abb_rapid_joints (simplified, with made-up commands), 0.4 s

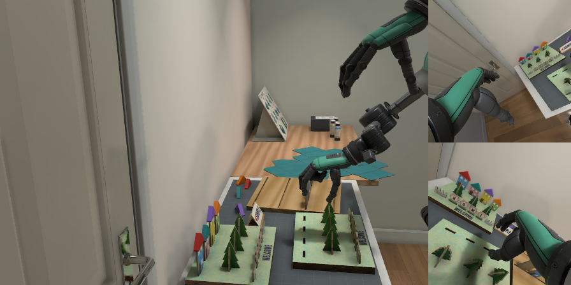R joints 49 13 -81 102 -4 -90 82, 446 78 160, 28 -1 -96, 96 -3 28, 54, tips 15 7 124, 23 77 125, 6 76 125, -10 40 66, -21 39 60. L joints -4 79 51 116 86 -102 18, 348 430 507, 0 0 -100, -100 -1 0, 96, tips 15 12 123, 21 -106 124, 4 -106 125, -13 -107 122, -28 -104 102. Torso joints 387. Base. Camera 485 1252 621, 20 -95 -25, -98 -20 -4
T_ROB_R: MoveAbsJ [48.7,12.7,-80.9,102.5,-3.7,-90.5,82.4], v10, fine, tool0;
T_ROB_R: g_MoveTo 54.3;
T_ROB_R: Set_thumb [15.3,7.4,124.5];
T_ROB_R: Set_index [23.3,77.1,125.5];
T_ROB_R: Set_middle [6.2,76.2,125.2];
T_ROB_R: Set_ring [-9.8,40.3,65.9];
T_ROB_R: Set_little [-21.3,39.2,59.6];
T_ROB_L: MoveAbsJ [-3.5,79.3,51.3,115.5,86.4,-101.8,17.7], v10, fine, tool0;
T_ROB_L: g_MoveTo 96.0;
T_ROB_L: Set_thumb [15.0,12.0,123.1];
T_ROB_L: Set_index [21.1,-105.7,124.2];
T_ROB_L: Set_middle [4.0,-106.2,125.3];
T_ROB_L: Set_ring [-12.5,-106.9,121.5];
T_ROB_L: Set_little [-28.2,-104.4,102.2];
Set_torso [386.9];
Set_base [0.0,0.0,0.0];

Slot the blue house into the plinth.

T_ROB_R: MoveAbsJ [46.2,30.1,-73.8,114.5,5.0,-86.7,77.6], v300, fine, tool0;
T_ROB_R: g_MoveTo 25.7;
T_ROB_R: Set_thumb [15.3,25.4,124.6];
T_ROB_R: Set_index [23.3,63.7,125.6];
T_ROB_R: Set_middle [6.2,64.2,125.2];
T_ROB_R: Set_ring [-9.9,40.4,65.9];
T_ROB_R: Set_little [-20.8,39.4,60.4];
T_ROB_L: MoveAbsJ [-3.5,79.4,51.3,115.6,86.4,-101.8,17.7], v10, fine, tool0;
Set_base [0.0,0.1,0.0];
